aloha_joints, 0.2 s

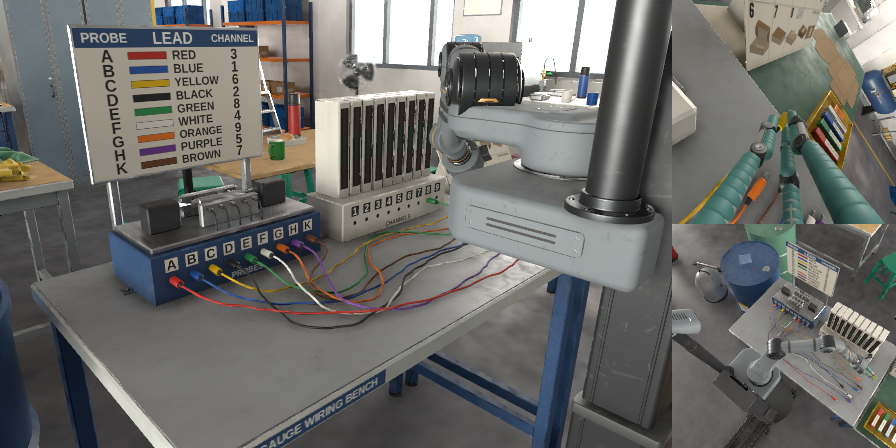R joints 2 46 78 70 66 -36 67, 545 -574 76, 13 -80 -58, 9 -58 81, 18. Torso joints 879. Base. Camera -257 768 480, 69 -65 -33, -69 -73 0
[0.040, 0.810, 1.369, 1.226, 1.152, -0.630, 1.166, 0.14, 0.879, 0.000, 0.000, 0.000]

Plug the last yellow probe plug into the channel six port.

[-0.139, 1.082, 1.300, 1.355, 0.678, -0.578, 1.421, 0.00, 0.879, 0.000, 0.000, 0.000]
